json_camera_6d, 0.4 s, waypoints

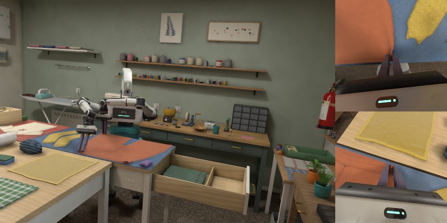R -566 251 1555, -10 89 -44, -99 -5 13, 17. L -534 181 1999, -2 99 16, -96 -6 26, 11. Base. Camera 724, 8 -98 -17
{"right": {"position": [-0.566, 0.251, 1.555], "rotation": [-0.092, -0.451, -0.888, -0.991, -0.047, 0.127], "gripper": 0.017}, "left": {"position": [-0.534, 0.181, 1.999], "rotation": [-0.266, 0.143, -0.953, -0.964, -0.065, 0.259], "gripper": 0.011}, "base": [0.000, 0.000, 0.000]}

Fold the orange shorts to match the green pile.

{"right": {"position": [-0.565, 0.255, 1.554], "rotation": [-0.092, -0.451, -0.888, -0.991, -0.047, 0.127], "gripper": 0.008}, "left": {"position": [-0.532, 0.184, 1.999], "rotation": [-0.266, 0.144, -0.953, -0.964, -0.065, 0.259], "gripper": 0.007}, "base": [0.000, 0.000, 0.000]}
